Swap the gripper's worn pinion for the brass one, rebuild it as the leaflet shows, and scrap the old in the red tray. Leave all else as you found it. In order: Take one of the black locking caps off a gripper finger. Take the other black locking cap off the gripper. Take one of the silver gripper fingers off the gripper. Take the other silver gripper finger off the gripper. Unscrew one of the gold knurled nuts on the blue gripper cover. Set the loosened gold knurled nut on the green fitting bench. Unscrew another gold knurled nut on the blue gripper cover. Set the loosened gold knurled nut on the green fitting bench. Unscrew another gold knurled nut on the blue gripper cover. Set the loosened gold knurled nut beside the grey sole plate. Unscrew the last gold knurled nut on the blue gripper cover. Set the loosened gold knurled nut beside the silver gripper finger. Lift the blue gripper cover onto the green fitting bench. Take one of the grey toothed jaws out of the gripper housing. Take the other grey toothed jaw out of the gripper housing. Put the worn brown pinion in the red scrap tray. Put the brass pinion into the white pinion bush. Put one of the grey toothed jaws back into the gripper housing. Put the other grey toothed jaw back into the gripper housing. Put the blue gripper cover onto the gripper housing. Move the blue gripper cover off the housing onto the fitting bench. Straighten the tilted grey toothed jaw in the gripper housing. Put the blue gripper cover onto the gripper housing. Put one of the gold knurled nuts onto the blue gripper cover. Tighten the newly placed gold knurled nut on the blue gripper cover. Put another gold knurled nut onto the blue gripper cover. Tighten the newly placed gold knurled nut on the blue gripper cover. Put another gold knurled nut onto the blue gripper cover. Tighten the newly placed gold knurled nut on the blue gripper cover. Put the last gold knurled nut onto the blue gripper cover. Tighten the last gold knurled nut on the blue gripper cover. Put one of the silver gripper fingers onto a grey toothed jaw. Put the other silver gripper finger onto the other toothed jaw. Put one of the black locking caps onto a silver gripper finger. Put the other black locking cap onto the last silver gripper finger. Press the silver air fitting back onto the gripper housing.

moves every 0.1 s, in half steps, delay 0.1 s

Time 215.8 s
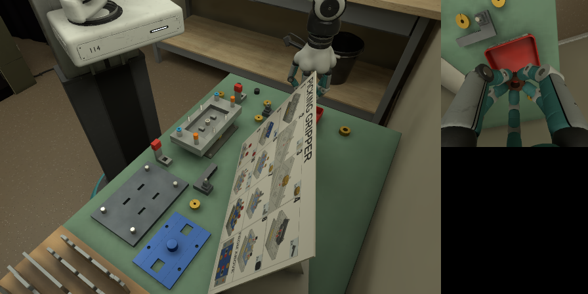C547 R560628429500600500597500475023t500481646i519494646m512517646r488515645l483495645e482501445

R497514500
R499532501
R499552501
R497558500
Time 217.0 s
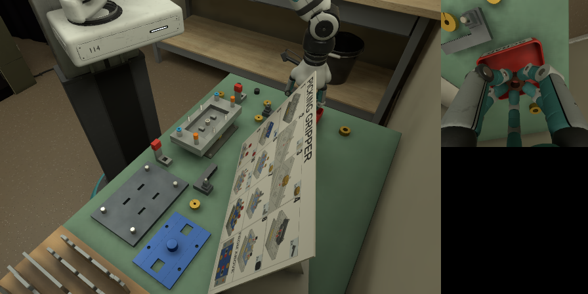C547 R560639429500600500597500475023t500481646i519494646m512517646r488515645l483495645e487509444

R496526502
R496516502t499512494i484505491m489488491r511487491l515505492
R497506500t500504498i494502497m496496497r504495497l505502497
Rt500499500i501500500m500501500r500501500l499500500
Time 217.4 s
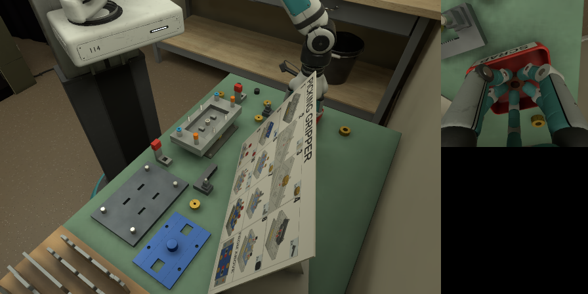C547 R560648429500600500597500475023t500481646i519494646m512517646r488515645l483494645e489513444

hold
Rt500499500m500500499r500500499
Ri500500499m500500499r500500499l499500500
Rt500497500i502499500m501502500r498502500l497499500
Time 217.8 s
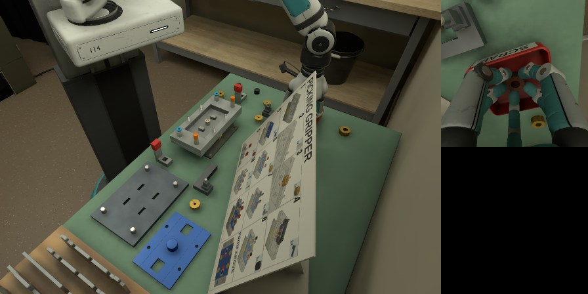C547 R560649429500600500597500475027t500479647i521494647m513518646r487517646l481494645e489513444

Rr498502500
Rt500498499i502499500m501502500
Rt500498499m501501500
Rr500501501l499499501
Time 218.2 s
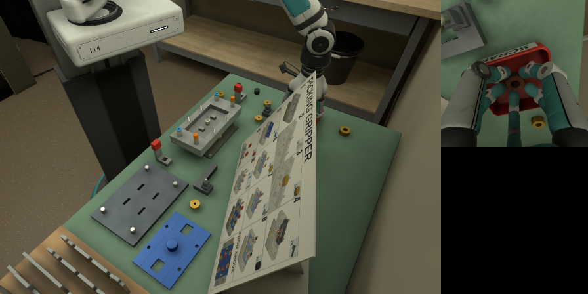C547 R560649429500600500597500475032t500476646i523493646m514520646r485519646l478493645e489513444

Rt500499500l499499501
hold
Rr500501500
hold
R499496501l499500500
R499484501
R497470500t500498500i502499500m501501500r499502500l497499500
R497464500
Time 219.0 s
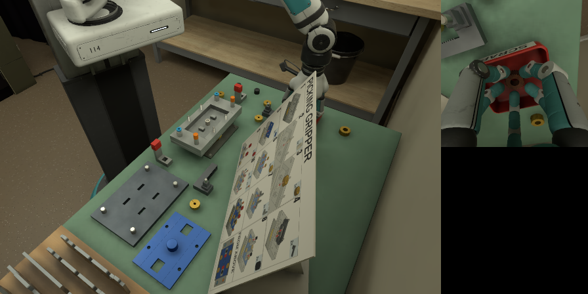C547 R560647429500600500597500475034t500475646i524493646m515520646r485520646l477492646e489513444

R503462497
R529448484
R558432470
R578436461
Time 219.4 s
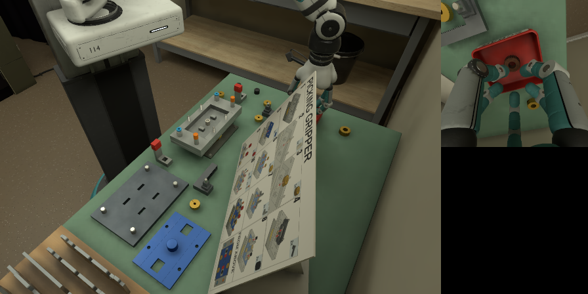C547 R565636427500600500597500475037t500473646i526492646m515521646r484522646l474492646e487509444

R588450456501498499500
R582468456
R570482464
R547492476
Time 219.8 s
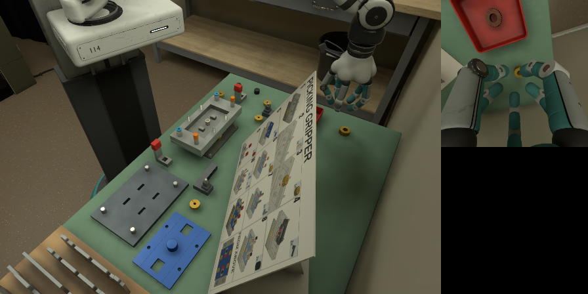C547 R584627417500600501597500476037t500473646i526492646m515521646r484522646l474492646e492520440

R528496485
R513496493
hold
hold
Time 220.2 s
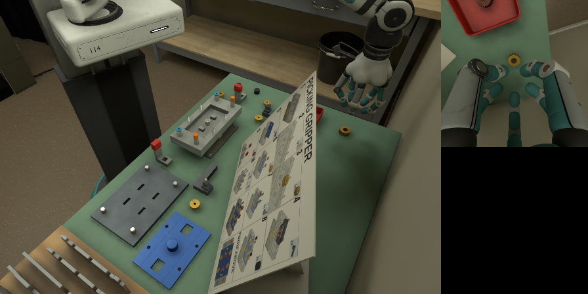C547 R590627414500600500597500476037t500473646i526492646m515521646r484522646l474492646e496531438

hold
R497516500
R497538500
R496564502
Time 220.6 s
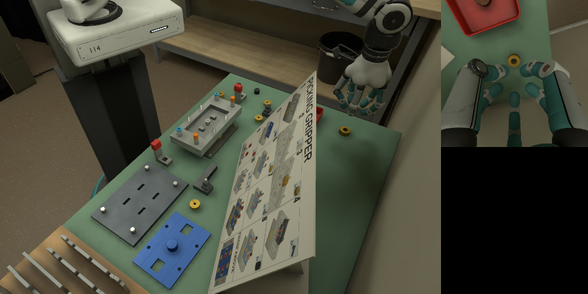C547 R590630414500600500597500476037t500473646i526492646m515521646r484522646l474492646e496532438

R496568502
R496526502
R497474500
R497458500
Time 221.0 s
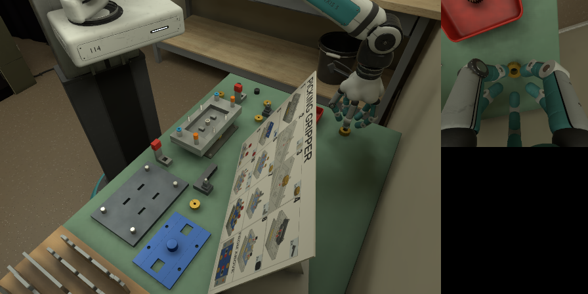C547 R590640414500600500597500476037t500473646i526492646m515521646r484522646l474492646e498538438

R494478500
R497520500
R497558500
R496566502
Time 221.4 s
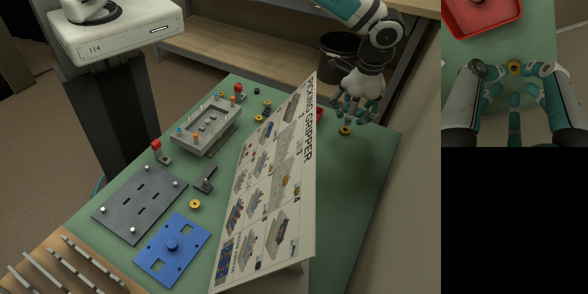C547 R590639414500600500597500476037t500473646i526492646m515521646r484522646l474492646e497537438

R496552502
R497534500
R494520500t500501500i499500500m500499500r501499500
R497508500t500504500i496501500m498497500r502496500l504501500
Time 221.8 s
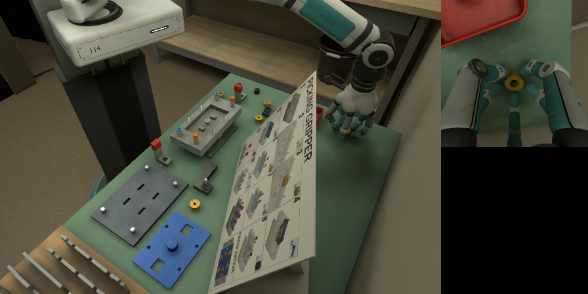C547 R590650414500600500597500476037t500473646i526492646m515521646r484522646l474492646e499545437

R497500500
Rt500504500i496502500m497497500r503497500
Rt500504500i496502500m497497500r503497500l504501500
Rt500504500i496502500m497497500r503497500l504501500
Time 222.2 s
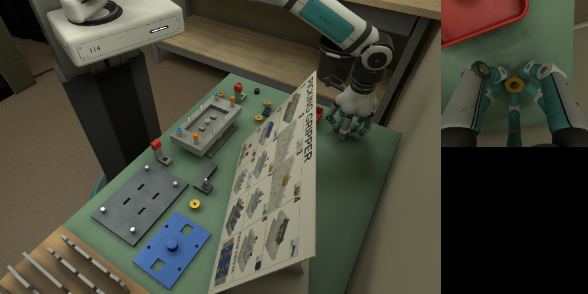C547 R590651414500600500597500476029t500478646i522493646m513519646r487518646l478493646e499546437

Rt500504500i496501500m498496500r502496500
Rt500499500i500500499m501500500r499500500l504502500
Rt500503499i496501498m498496498r502497498l503501499
Rt500509495i487504493m492489493r508490493l511504494
Rt500515492i479507488m487483488r513483488l518506489
Rt500516491i478507487m486481487r514481487l520507487
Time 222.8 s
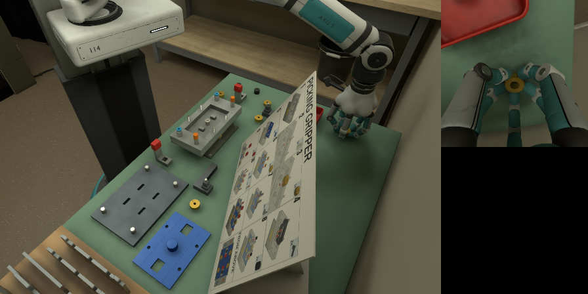C547 R590651414500600500597500476024t500480646i520494646m512517646r488516646l481494646e499546437

Rr513482487
Rr513483488l519506488
Ri479508487
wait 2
R497482500
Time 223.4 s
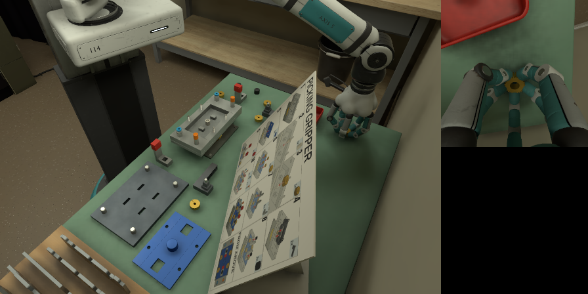C547 R590651414500600500597500476022t500481646i519494646m511516646r489515646l482494645e499546437

R494466500
R480446501499500501500
R468440502497500503500
R482466502
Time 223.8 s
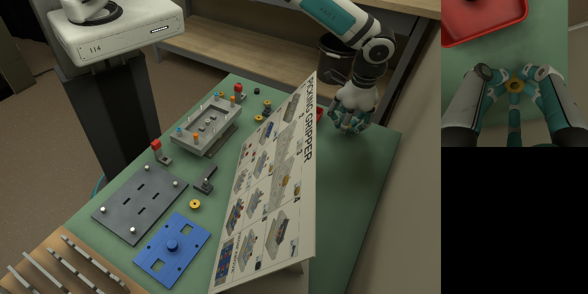C547 R588644414500600500597500476022t500481646i519494646m511516646r489515646l482494645e498539437

R496496502
R475476504499500501500
R444436507496500502500
R418418511494502503500
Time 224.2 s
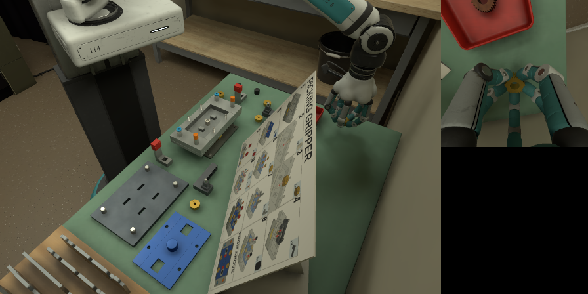C547 R586640414499600499597501476022t500481646i519494646m511516646r489515646l482494645e496530438

R401426517493502504500i479508487m488481487
R393448523492500506500
R388472529492500509500
R382488529492500509500
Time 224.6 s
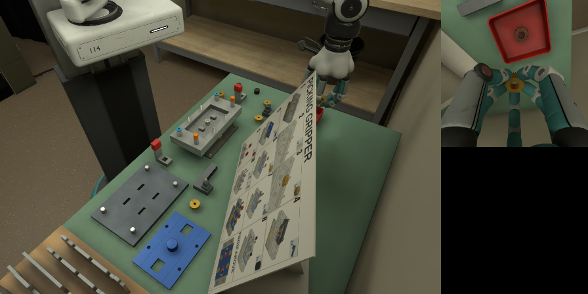C547 R564624418497600493597501475022t500481646i519494646m511516646r489515646l482494645e483504442

R378494522490500507500
R376496509490502507500
R375498498492502509500
R384500487493500507500
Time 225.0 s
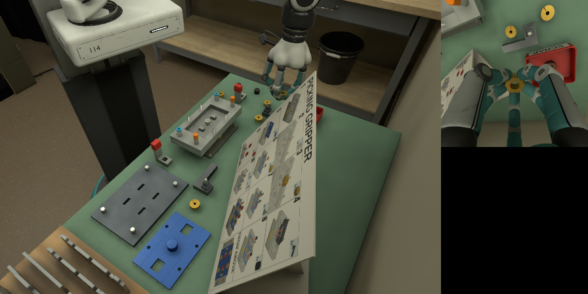C547 R538622422492599486597504474022t500481646i519494646m511516646r489515646l482494645e470490446

R395500481492500506500
R395504481492502506500
R388512482490502507500
R392518486492500506500
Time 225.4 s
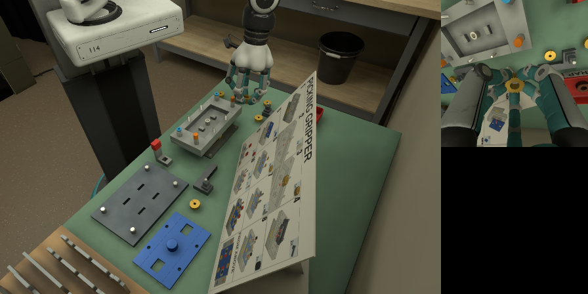C547 R516623418489597481596506474022t500481646i519494646m511516646r489515646l482494645e460482447

R406522492493500504500
R431520495495500506500
R456514500
R476506502499500501500
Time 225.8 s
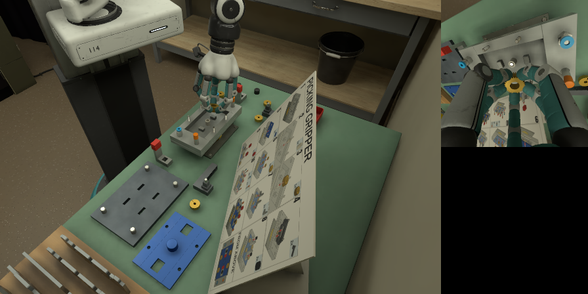C547 R493628415484596475596509473022t500481646i519494646m511516646r489515646l482494645e455479446

Ri479509487r513484488l519505489
R497498500
hold
hold
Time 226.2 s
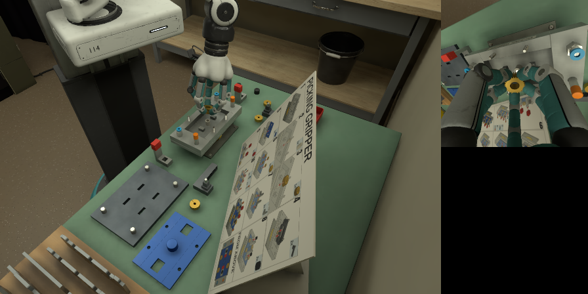C547 R490629415484595475596509473022t500481646i519494646m511516646r489515646l482494645e455479446

R499506499
R499518499
R499522499
R497518500
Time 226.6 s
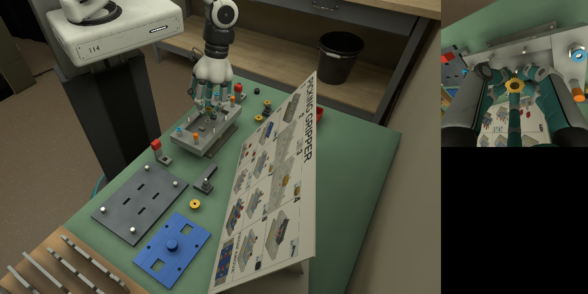C547 R490630415484595475596509473022t500481646i519494646m511516646r489515646l482494645e457480445

R497516500499500499500
R497518500m488480486r514484488
R496514499
R496506499
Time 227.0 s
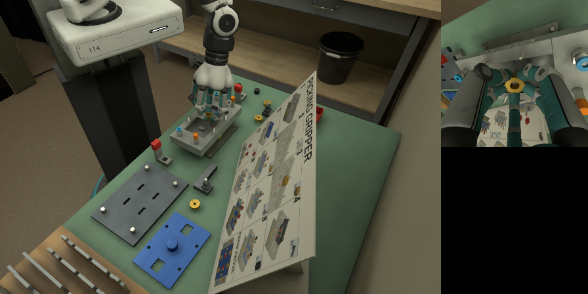C547 R490636415484595474596509473022t500481646i519494646m511516646r489515646l482494645e461483444

R494502497
R496500496
R496500496503500497500
R496500496507500496500
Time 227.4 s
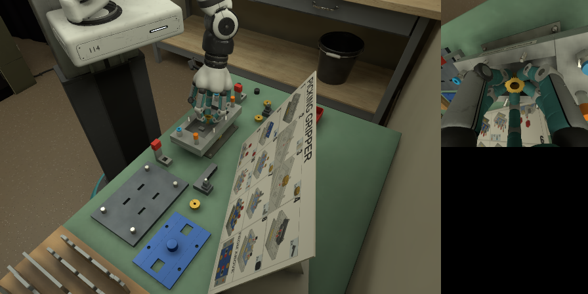C547 R490637414484595474596509473022t500481646i519494646m512516646r489516646l482494645e461484443

R493500493513500493500
R493498493518500490500
R493498493521500487500
R493498493522500485500
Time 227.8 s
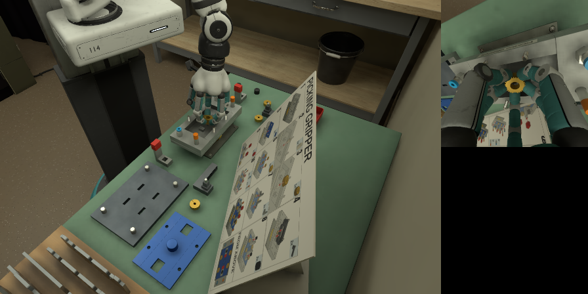C547 R489637414489598483596506474022t500481646i519494646m512516646r489516646l483494645e458482440

R494500495517500488500
R497502497510500493500
R497502500r512484489l518505489
R497504500
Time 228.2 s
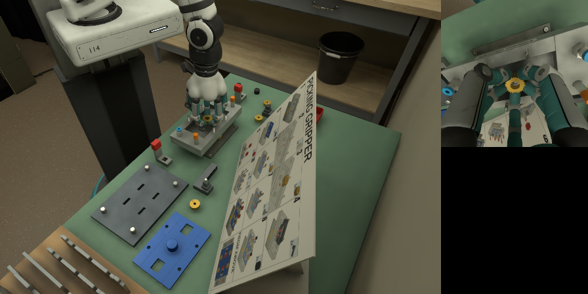C547 R489638413498600496597501474022t500481646i519494646m512516646r490516646l483494645e455482436

R499504501
hold
hold
R497500500497500500500
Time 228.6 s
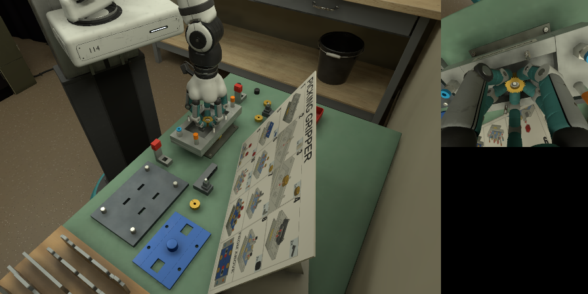C547 R489639413498600496597501474022t500481646i519494646m512516646r489516646l483494645e456482435

R497504500496500502500t501511494i484508490m490485490r510488492l514504492
Rt500504498i494503497m496495497r503496498l505501498
R497502500t500499500i500499500m501500500r500501500l499500500
hold
